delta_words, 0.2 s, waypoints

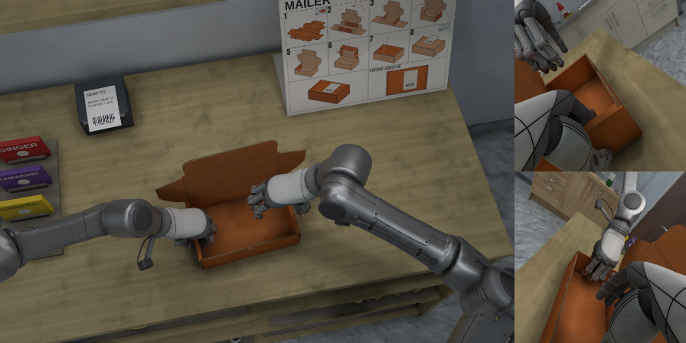R 44 1178 431, -5 100 2, -100 -5 1, 71, tips 11 7 134, 25 95 136, 6 95 135, -11 95 131. L -143 1274 392, 0 100 0, -96 0 -28, 4, tips 17 -42 132, 25 -62 134, 6 -62 133, -11 -62 131. Base. Camera 1298, 0 91 41, 100 0 0

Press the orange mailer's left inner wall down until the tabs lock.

R left 9 up 5 near 13 tipaway 1 cw 10 tipleft 2 open 1t500500500i500500500m500500500r500500500 L down 6 tipaway 0 close 4t495475489i498512495m500506497r500505498
